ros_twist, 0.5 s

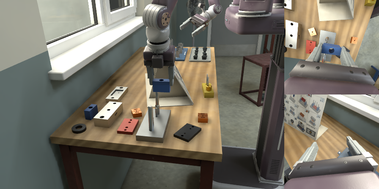R 349 -222 201, 68 59 -44, 73 -62 30, 94. L 376 513 166, 0 -24 -97, -100 -1 0, 58. Base. Camera 230 1283 471, 25 -88 -41, -97 -25 -6

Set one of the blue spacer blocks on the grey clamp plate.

right_twist: {linear: {x: 0.000, y: 0.000, z: 0.000}, angular: {x: 0.00, y: 0.00, z: 0.00}}
right_gripper: {position: 0.094}
left_twist: {linear: {x: 0.040, y: -0.040, z: -0.008}, angular: {x: 0.00, y: 0.00, z: -0.02}}
left_gripper: {position: 0.047}
cmd_vel: {linear: {x: 0.000, y: 0.000}, angular: {z: 0.000}}
